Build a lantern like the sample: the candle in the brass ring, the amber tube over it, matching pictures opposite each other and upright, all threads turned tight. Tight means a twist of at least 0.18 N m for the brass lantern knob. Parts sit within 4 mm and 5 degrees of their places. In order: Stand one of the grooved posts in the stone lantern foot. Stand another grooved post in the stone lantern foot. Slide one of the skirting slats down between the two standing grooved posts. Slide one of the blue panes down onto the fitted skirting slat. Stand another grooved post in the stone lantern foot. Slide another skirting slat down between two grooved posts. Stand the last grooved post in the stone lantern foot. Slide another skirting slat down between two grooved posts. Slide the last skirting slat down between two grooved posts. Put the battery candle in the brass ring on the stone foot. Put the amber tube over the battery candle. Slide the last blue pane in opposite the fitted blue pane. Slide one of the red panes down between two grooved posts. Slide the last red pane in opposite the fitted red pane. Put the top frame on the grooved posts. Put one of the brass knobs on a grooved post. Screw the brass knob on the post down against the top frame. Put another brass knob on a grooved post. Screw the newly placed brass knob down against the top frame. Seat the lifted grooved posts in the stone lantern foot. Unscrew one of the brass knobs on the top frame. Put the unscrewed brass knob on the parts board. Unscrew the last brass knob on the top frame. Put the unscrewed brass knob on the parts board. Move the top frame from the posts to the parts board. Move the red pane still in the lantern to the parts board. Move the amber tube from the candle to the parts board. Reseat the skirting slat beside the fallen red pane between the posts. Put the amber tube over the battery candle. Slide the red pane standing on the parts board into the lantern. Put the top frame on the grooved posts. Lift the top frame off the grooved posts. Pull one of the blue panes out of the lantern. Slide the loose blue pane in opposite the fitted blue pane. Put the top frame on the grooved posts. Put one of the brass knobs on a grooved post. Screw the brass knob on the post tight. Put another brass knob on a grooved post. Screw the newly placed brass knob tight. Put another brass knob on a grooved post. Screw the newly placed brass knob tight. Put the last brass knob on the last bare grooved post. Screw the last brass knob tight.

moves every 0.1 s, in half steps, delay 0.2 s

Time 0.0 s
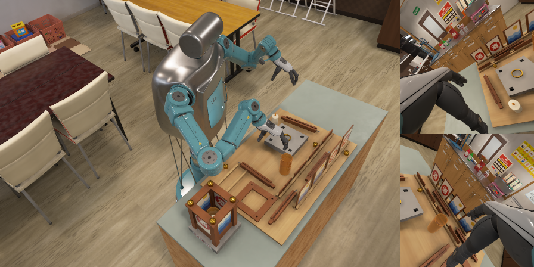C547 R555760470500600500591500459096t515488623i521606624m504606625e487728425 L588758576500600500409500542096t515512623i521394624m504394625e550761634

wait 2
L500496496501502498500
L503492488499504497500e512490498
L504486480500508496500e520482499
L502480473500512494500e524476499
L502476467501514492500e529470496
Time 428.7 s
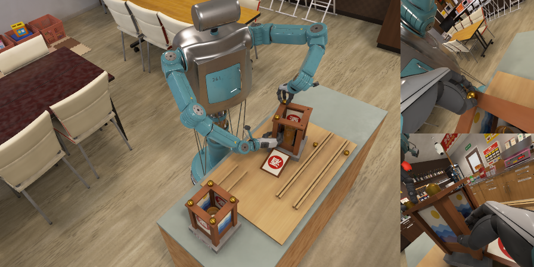C547 R568791510545534583588501452019t515529624i521562625m504564626e470733496 L583760536499600498544499410013t519465624i529436626m505438625e620694574

R499508502 L499510502
R499506502 L500506500
R500504500 L500504500
R500504500 L500504500
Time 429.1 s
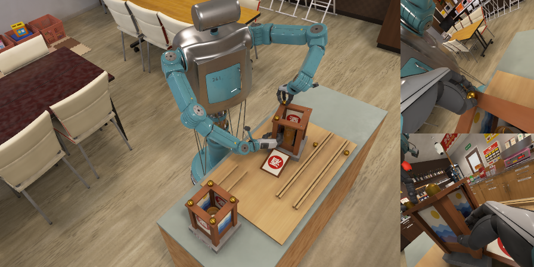C547 R567792510545534583588501452019t515529624i521562625m504564626e470735496 L583762537499600498544499410013t519465624i529436626m505438625e621695574

R499504502 L500504500
R499504502 L501504498
R500504500e497510503 Lt501468484i494518494m500517491
L500502500
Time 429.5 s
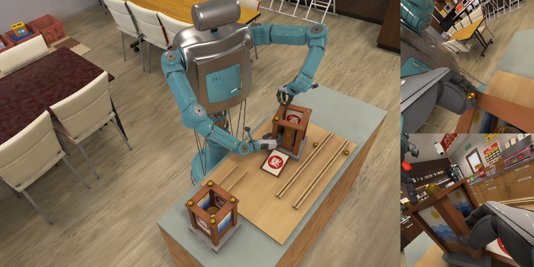C547 R567793510545534583588501452019t515529624i521562625m504564626e470735497 L583763537499600498544498410013t519465624i529436626m505438625e621696574

hold
hold
hold
hold
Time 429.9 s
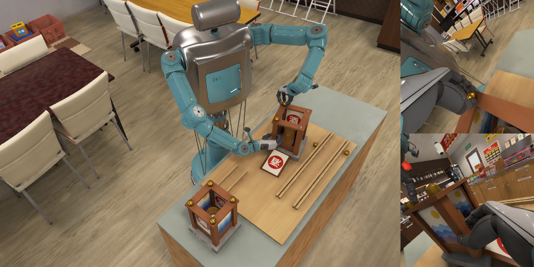C547 R567794510545534583588501452019t515529624i521562625m504564626e470737497 L583763537499600498544498410013t518465624i529436626m505438625e621696573

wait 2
L500500500498492499500
L500500500498482499500
L501498498498476499500e508498514
L501498498498476499500
L501500498498476499500
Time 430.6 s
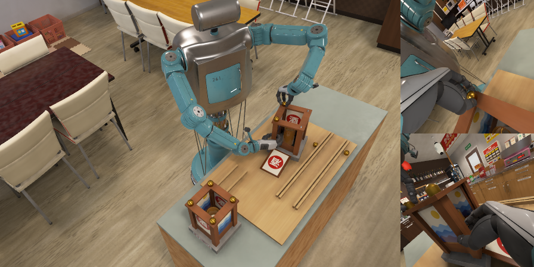C547 R567794510545534583588501452019t515529624i521562625m504564626e470737497 L583763537499600497550498413013t517465624i529437626m505438625e621696575

L500500500500478500500t505468485i494516495m500519491
L500500500498486499500
Lt507468484i494515495m499520490
L501500498499498497500
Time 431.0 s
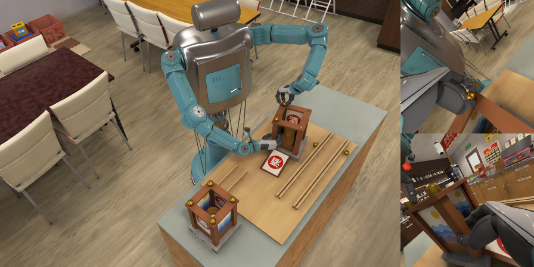C547 R567794510545534583588501452019t515529624i521562625m504564626e470737497 L583763537499600498563499423013t514465623i529438626m506437625e623697578

hold
Lt508469484m503513494
Lt508469484i493519494m504506498
L499498502497498501500
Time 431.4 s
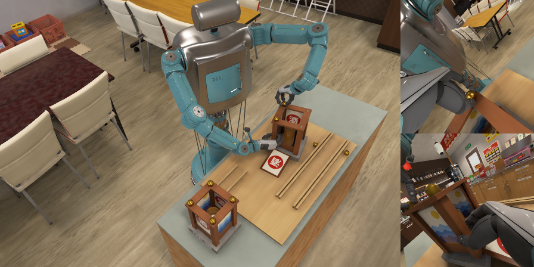C547 R567794510545534583588501452019t515529624i521562625m504564626e470737497 L583763536500600498565498424008t515462623i530436626m501444623e623697578

L499498502497490501500t507470485m502510496
L501500503498480499500m501512495e507492516
L501500503498476499500i490523493m501512494
L501500503498476499500
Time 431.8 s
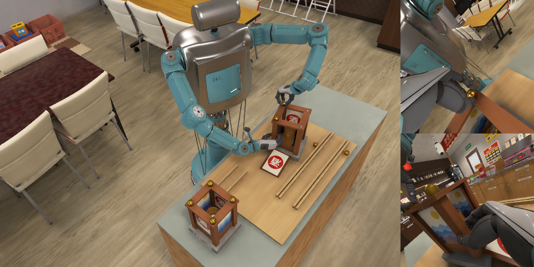C547 R567794510545534583588501452019t515529624i521562625m504563626e470737497 L583763536500600498567498426008t517461623i532434627m504443624e623697578

L501500503500476500500i490520494
L502500501500476500500i489517495m500514493
L502500501498484499500t504469483i486525491m500515492
L501500503498492499500
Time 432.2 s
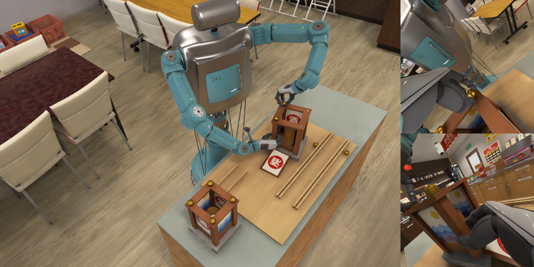C547 R567794510545534583588501452019t515529624i521562625m504563626e470737497 L583763536500600498579498438007t516461623i534436627m505442624e625696582

L500500500
hold
L499500497498496499500
L498500499498488499500
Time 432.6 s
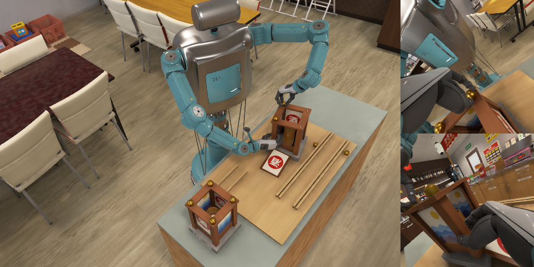C547 R567794510545534583588501452019t515529624i521561625m504563626e470737497 L583763537500600498582499443008t512460622i530433628m502441625e626697583

L498500499498478499500t508469484i490530489m503518491
L501500498498474499500
L501500498499474497500
L501500498499474497500t510466482m505511495
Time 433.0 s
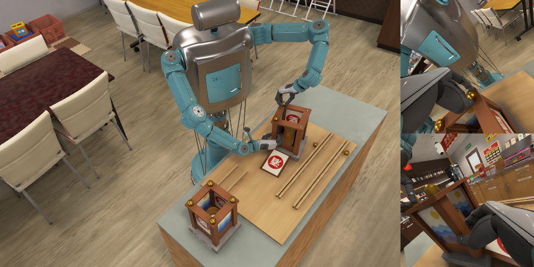C547 R567794510545534583588501452019t515529624i521562625m504563626e470737497 L583763537500600498587499451008t510462623i525433628m501444624e626697585

L501500498496476499500t510466481m503499501
L501500498496484499500m502497502e507496516
L502500501498494499500t508466482i496534487m500507496
Lt508469484i498534487
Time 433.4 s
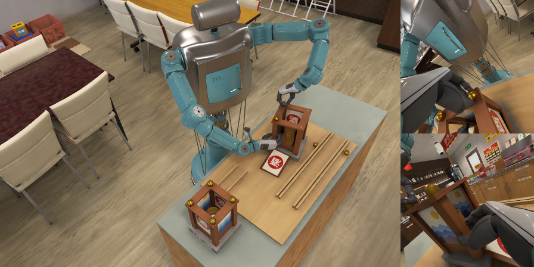C547 R567794510545534583588501452019t515529624i521562625m504563626e470737497 L583763536501600498594498465004t511461623i523431628m505453620e628697589

hold
Lt507475486i494527489
Lt506478487i495524489m499514492
hold
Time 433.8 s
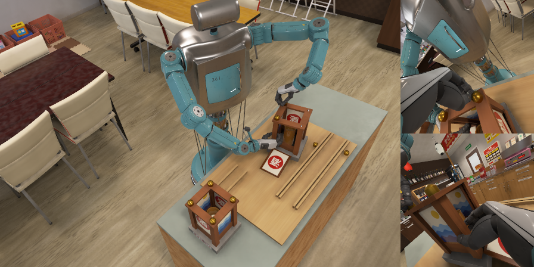C547 R568793511545534583588501452019t516530624i521562625m504564626e470737497 L582762536501600497595498468000t514450619i523442627m505446623e628697590

hold
L514506503i492523490m496515493
Lt503479488
L513504501t502484491i493520492m497512494
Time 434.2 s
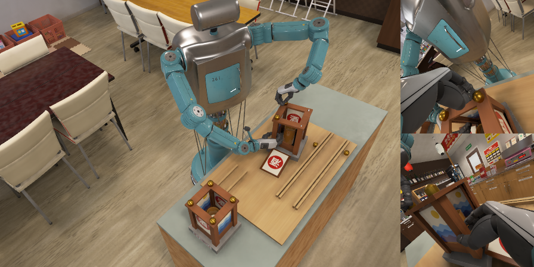C547 R568793511545533583588501452019t517530624i521562625m504564626e470737497 L582762536501600497595498468000t516450620i528443626m509446623e628697590

L509502495t503489495i495518493m501509496
L504504491t501497499i495516494m501502500
L502504490t500499500i493514495m500500501
L499504491t499499500
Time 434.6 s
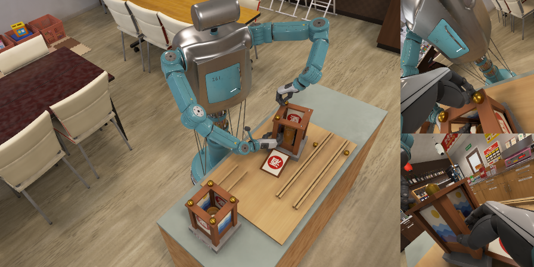C547 R568793511545534583588501452019t517530624i521562625m504564626e470737497 L582762536501600497595498468000t518443617i527445626m506455620e628697589

L497502490t499499500
L499502491t500500501
Li496514495
Rt500520493m501494498 Lt500503501i497511496m501496502
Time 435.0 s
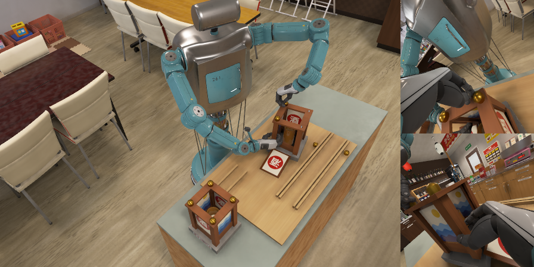C547 R568794511545534583588501452019t517530624i521562625m504564626e470737497 L581762534502600498595498468000t517444618i525445626m505456620e627696587

R500500500 L500500500500500500500t498511503i498507498m501493504
Lt498513504i498505499m501492505
Lt497513504i499505499m500492505
hold
Li499505499m500492505
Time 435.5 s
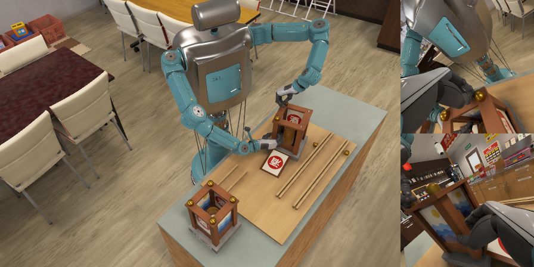C547 R568794511545534583588501452018t517530624i521562625m505563626e470737497 L581763533502600497595498468000t517445618i526445627m505456620e627697587

Lt497510503
hold
L501496498t497509502
R500500500 L500486496i499503499
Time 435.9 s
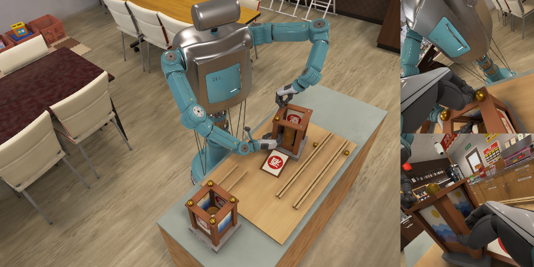C547 R568794511545534583588501452018t516530624i521562625m505563626e470737497 L581762533502600497595498468000t517450619i527446627m505455622e627697587

R501500503500502500500 L499476497
R500500504 L498470499
R500498504 L500476500i499500500m500493504
L500488500t497508502i500499500
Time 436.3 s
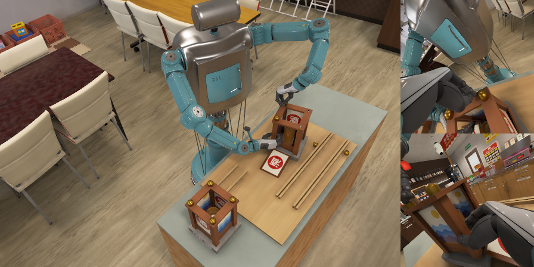C547 R568794511546534582587501451019t516529624i521562625m505563626e469737497 L580759533502600497595498468000t516452618i526449626m505455622e627696586

Lt496508502
L500500500m499493503
Li502497501m499493503
Lt496510503i502494502m499491504
Lt497517503i502488502m499486503
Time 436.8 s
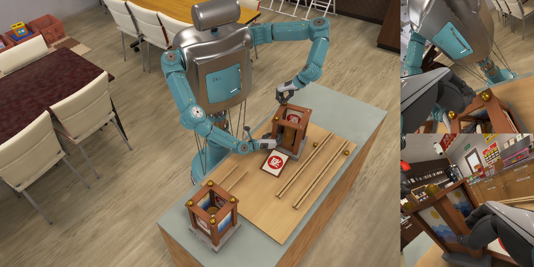C547 R567794511546534582587501451019t515529624i521562625m505563626e469737497 L580757533502600497595498468000t516453618i526449626m505454622e627695587

Lt499521502i501481502m501481501
Lt501519501i500482501m501482500
Lt501512501i499485499
Li499492499m501495500
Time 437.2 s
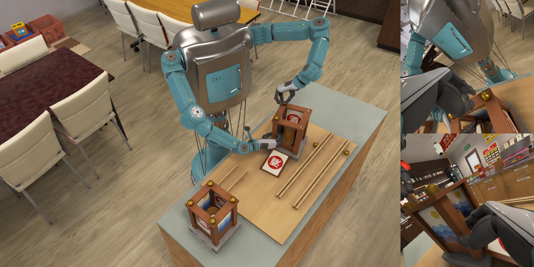C547 R568794511546534582587501451019t515529624i521562625m505563626e469737497 L580757533502600497595498468014t512469621i527441628m504439626e627695587

Lt501501501i499493498
Lt501499501i499498498
Lt501499501m501500499
Lt501499501
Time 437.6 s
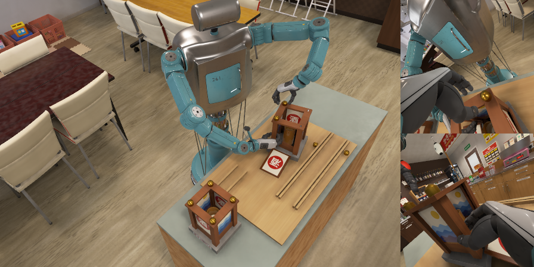C547 R568794511546534582587501451019t515529624i521562625m505563626e469737497 L580757533502600497595498468039t513481622i526427628m505427626e626695587

Lt501499501i499501499m501501499
hold
hold
R502500501 L503500503500514500500
R500502500 L504500506500530500500
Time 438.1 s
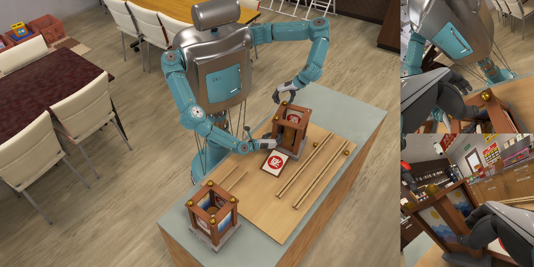C547 R568794511546534582587501451019t515529624i521562625m505563626e469737497 L580757533502600497595498468036t515479624i524428626m507428625e626695587

Rt503521493i500487496 L503502508502538501500e489494474
L503502508502538501500
L503500508503538499500
R502500501 L505500509501538498500
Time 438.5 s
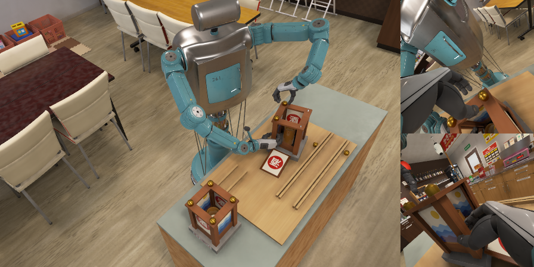C547 R568794511546534582587501451019t516529624i521562625m505563626e469737497 L581757534501600498586498448036t515479624i524428625m507428625e625694584

L506500507500536500500
L504502506502536501500
L503502508503538499500
L505502509503538499500e490496481
